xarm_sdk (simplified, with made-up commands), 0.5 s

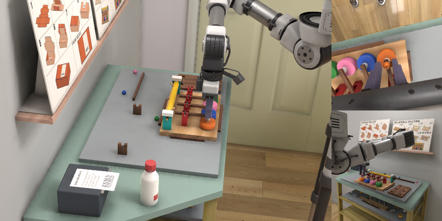R 520 226 88, 0 -1 -100, -18 98 -1, 25. Base. Camera 226 1707 953, 24 -83 -50, -95 -31 4
arm.set_servo_cartesian([519.6, 225.9, 87.8, -179.4, -0.3, -169.9])
arm.set_gripper_position(189)
base.move(0.0, 0.0, 0.0)

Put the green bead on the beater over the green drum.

arm.set_servo_cartesian([521.7, 226.3, 109.4, -179.4, -0.2, -169.9])
arm.set_gripper_position(229)
